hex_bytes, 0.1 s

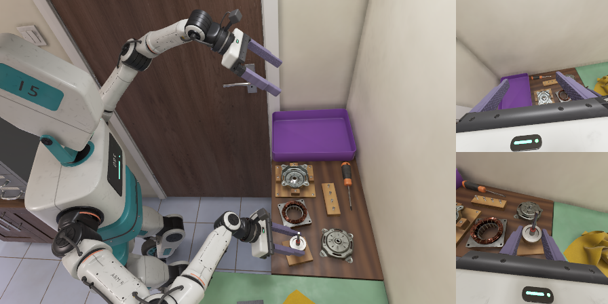R 87 896 366, 78 63 0, 0 0 -100, 51. L 66 503 709, 76 65 -11, -14 0 -99, 128. Base. Camera 970, -11 75 65, 99 15 0

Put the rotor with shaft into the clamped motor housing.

84A7BD7CB8187FF7F1AEC800800800800800800000800800800
